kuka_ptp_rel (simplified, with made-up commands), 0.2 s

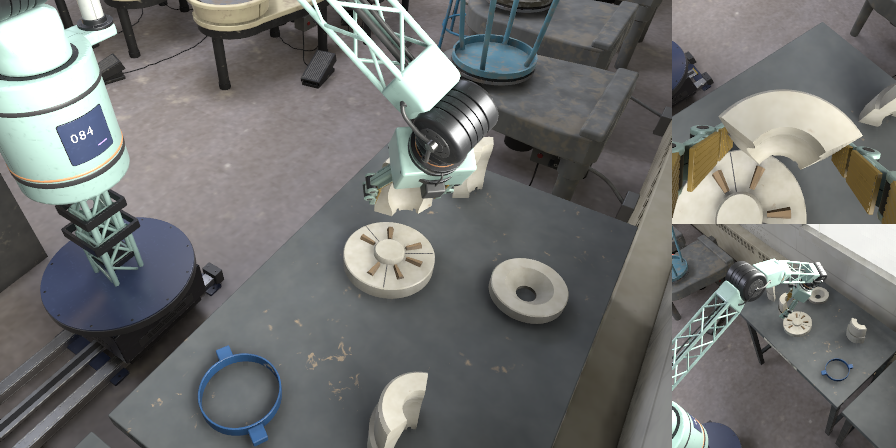R joints -3 64 62 25 78 40, 915 183 116, -36 40 -84, 75 67 0, 118. Torso joints 166. Camera 1249 -548 808, -40 59 -70, 83 56 0

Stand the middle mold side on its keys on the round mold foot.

PTP_REL {A1 1.83, A2 -2.52, A3 6.57, A4 5.06, A5 -7.60, A6 5.75}
GRIP(108.5)
